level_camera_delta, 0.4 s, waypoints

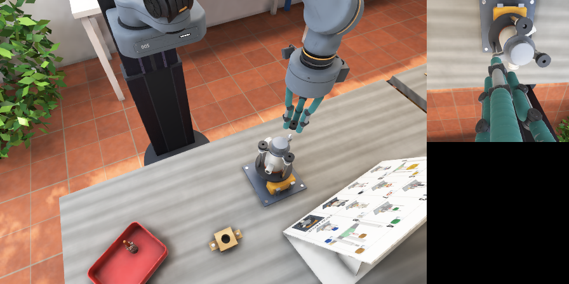R 190 524 428, 0 100 0, -42 0 -91, 23. Base. Camera 1581, -3 81 58, 100 4 0

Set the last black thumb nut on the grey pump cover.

R501531500500500500492 B500501500
